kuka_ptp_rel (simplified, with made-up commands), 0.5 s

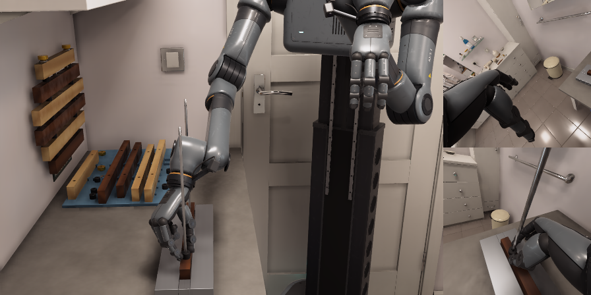R joints 36 11 -39 47 15 -33 65, 699 -86 70, 6 40 -92, 96 -27 -6, 9, tips 17 28 124, 25 63 126, 6 44 68, -13 41 60. L joints 21 8 -12 128 -10 -115 30, 509 217 409, 0 0 -100, -94 -33 0, 96, tips 17 13 122, 29 -106 123, 6 -107 125, -18 -107 121. Torso joints 841. Camera 1424 490 627, -79 -51 -33, -54 84 -2

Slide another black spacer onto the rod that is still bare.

R: PTP_REL {A1 -0.48, A2 0.41, A3 0.21, A4 1.34, A5 -0.15, A6 -0.72, A7 -0.02}
R: GRIP(17.4)
R: SET_thumb({thumb_x -0.2, thumb_y -4.9, thumb_z -1.0})
R: SET_index({index_x 1.1, index_y 5.4, index_z -0.9})
R: SET_middle({middle_x 0.0, middle_y -0.2, middle_z 6.4})
R: SET_ring({ring_x 0.0, ring_y -1.0, ring_z 5.1})
L: PTP_REL {A1 -0.03, A2 -0.01, A3 -0.03, A4 0.07, A5 -0.03, A6 -0.03, A7 0.00}
